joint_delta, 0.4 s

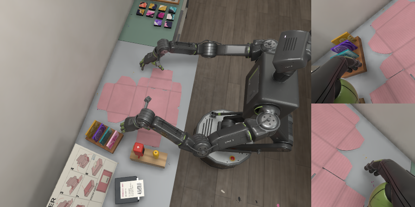R joints 72 2 -36 49 28 -87 22, 671 -85 915, -18 0 -98, 98 6 -18, 96, tips 15 -23 118, 21 110 122, 4 112 122, -13 112 119, -28 109 99. L joints 75 31 -36 58 45 -93 11, 645 337 980, -18 -1 -98, -98 -6 18, 96, tips 15 20 119, 21 -110 122, 4 -110 123, -13 -112 119, -28 -108 100. Torso joints 360. Base. Camera 448 652 2025, 11 -41 -90, -97 -25 -1

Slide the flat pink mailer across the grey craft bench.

R494500499502498505501500t500515507i500490504m500488503r500488502l501491505 L467505503514497522505497t500484505i500510503m500512502r500512502l500507505 B500500500
